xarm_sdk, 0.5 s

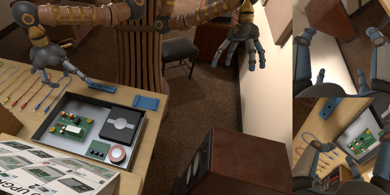R 576 -314 193, 5 4 -100, 96 -26 4, 50, tips 0 -35 179, 146 0 158, 0 35 179, -144 0 159. L 502 489 228, 58 -1 -82, 0 -100 0, 195, tips 0 110 179, 110 0 179, 0 -110 179, -110 0 179. Base. Camera 1125 76 753, -63 -1 -78, -2 100 0
right.set_servo_cartesian([576.3, -314.3, 193.1, 177.7, -2.9, 74.8])
right.set_gripper_position(218)
right.move_thumb(0.0, -35.2, 179.2)
right.move_index(145.8, 0.2, 157.7)
right.move_middle(0.2, 34.6, 178.9)
right.move_ring(-143.9, 0.0, 159.5)
left.set_servo_cartesian([502.1, 489.5, 228.3, 179.8, -35.2, -0.1])
left.set_gripper_position(850)
left.move_thumb(0.0, 109.7, 178.9)
left.move_index(109.8, 0.0, 178.8)
left.move_middle(0.0, -109.8, 178.8)
left.move_ring(-109.8, 0.0, 178.8)
base.move(0.0, 0.0, 0.0)

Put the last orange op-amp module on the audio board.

right.set_servo_cartesian([558.5, -312.3, 201.6, 178.8, -2.6, 74.7])
right.move_index(145.4, 0.2, 157.9)
right.move_middle(0.2, 34.7, 178.8)
right.move_ring(-146.9, 0.0, 156.5)
left.set_servo_cartesian([502.5, 489.3, 228.2, 179.8, -35.1, -0.2])
